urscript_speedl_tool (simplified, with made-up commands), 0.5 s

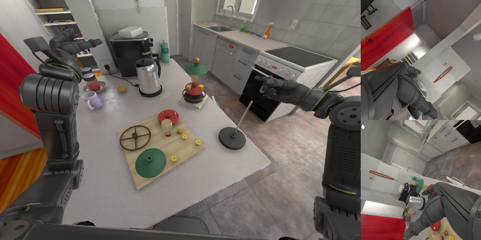R 253 191 343, -94 -14 32, 25 38 89, 60, tips 13 -11 103, 13 89 104, 5 36 63, -8 34 56, -18 32 50. L -267 90 395, 43 -17 89, 90 12 -41, 81, tips 13 10 103, 18 -89 104, 3 -89 105, -11 -90 102, -24 -88 86. Base. Camera 1485, 0 74 67, 100 0 0

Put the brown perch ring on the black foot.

right: speedl(in_tool([-0.095, 0.000, 0.128, 0.10, -0.37, -0.20]), a=5)
right: rq_move(155)
right: set_thumb([0.001, 0.039, 0.002])
right: set_index([-0.001, -0.036, 0.002])
right: set_middle([0.000, 0.000, 0.000])
right: set_ring([0.000, 0.000, 0.000])
right: set_little([0.000, 0.000, 0.000])
left: speedl(in_tool([0.001, 0.002, 0.000, 0.00, 0.00, 0.00]), a=5)
left: rq_move(0)
left: set_thumb([0.000, 0.000, 0.000])
left: set_index([0.000, 0.000, 0.000])
left: set_middle([0.000, 0.000, 0.000])
left: set_ring([0.000, 0.000, 0.000])
left: set_little([0.000, 0.000, 0.000])
set_base([0.000, 0.000, 0.000])
